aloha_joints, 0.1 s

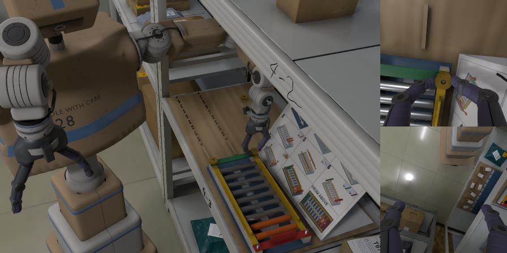R joints 150 10 -122 84 -84 59 59, 368 -179 453, 0 0 -100, 0 100 0, 126, tips 0 -74 146, 0 74 147. L joints 58 85 -78 102 -70 -7 6, 258 532 65, 0 0 -100, 16 99 0, 21, tips 0 19 145, 0 -19 146. Torso joints 550. Base. Camera 946 -302 1046, -60 48 -64, 62 79 0
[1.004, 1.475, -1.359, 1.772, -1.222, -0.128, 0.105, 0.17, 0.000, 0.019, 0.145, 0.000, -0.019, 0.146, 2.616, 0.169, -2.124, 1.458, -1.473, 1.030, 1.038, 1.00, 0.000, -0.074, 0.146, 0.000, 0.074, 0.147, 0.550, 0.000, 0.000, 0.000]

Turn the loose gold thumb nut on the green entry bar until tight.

[1.000, 1.480, -1.357, 1.780, -1.220, -0.128, -0.132, 0.05, 0.000, -0.006, 0.134, 0.000, 0.017, 0.126, 2.616, 0.170, -2.123, 1.460, -1.473, 1.029, 1.039, 1.00, 0.000, -0.074, 0.146, 0.000, 0.074, 0.147, 0.550, 0.000, 0.000, 0.000]
